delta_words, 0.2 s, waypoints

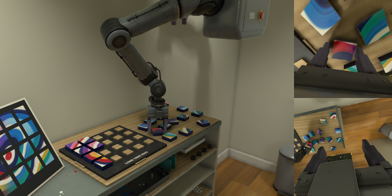R 187 68 1643, 0 100 0, 66 0 75, 94. L 54 548 1205, 0 100 0, 99 0 13, 64. Base. Camera 577, 0 31 95, 100 -1 0

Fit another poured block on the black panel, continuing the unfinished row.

R right 0 L right 0 close 24 B500500500
